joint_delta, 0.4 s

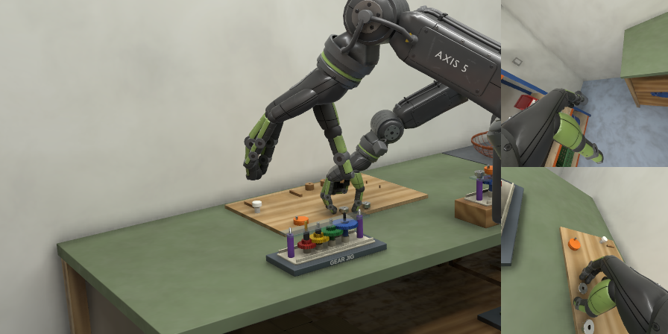R joints 89 77 -115 100 71 -28 21, 478 -398 875, 1 0 -100, 98 22 1, 34, tips 15 22 124, 24 71 125, 6 71 125, -10 41 66, -22 39 60. L joints 60 112 -27 110 109 -81 9, 312 474 1224, 0 0 -100, -100 0 0, 96, tips 15 12 123, 21 -106 124, 4 -106 125, -13 -107 122, -28 -104 102. Torso joints 448. Base. Camera 6 1472 1517, 34 -90 -26, -94 -34 -6

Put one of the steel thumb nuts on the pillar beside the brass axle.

R500500500500499500500488t500507500i500494500m500493500r500500500l500501499 B500500500
